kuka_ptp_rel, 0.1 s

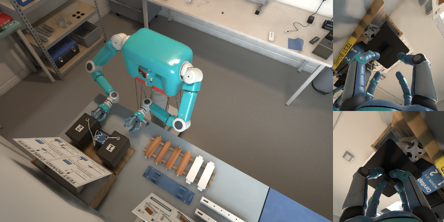R joints 31 42 -71 110 -53 -72 11, 505 -189 110, 100 2 0, -2 100 0, 33, tips 0 -22 122, 11 0 122, 0 25 122, -10 0 122. L joints 40 20 -86 109 -51 -99 2, 431 59 121, 100 3 -1, -3 100 0, 53, tips 0 34 123, 34 0 123, 0 -33 123, -34 0 123. Torso joints 416. Base. Camera 832 582 1337, -45 -27 -85, -54 84 2

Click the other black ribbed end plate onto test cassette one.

R: PTP_REL {A1 -0.20, A2 -0.04, A3 -0.07, A4 0.30, A5 -0.17, A6 -0.23, A7 -0.18}
R: GRIP(19.2)
R: SET_thumb({thumb_x 0.0, thumb_y -12.0, thumb_z 7.0})
R: SET_index({index_x 17.0, index_y 0.0, index_z 15.0})
R: SET_middle({middle_x 0.0, middle_y 18.0, middle_z 11.0})
R: SET_ring({ring_x -17.0, ring_y 0.0, ring_z 15.0})
L: GRIP(53.2)
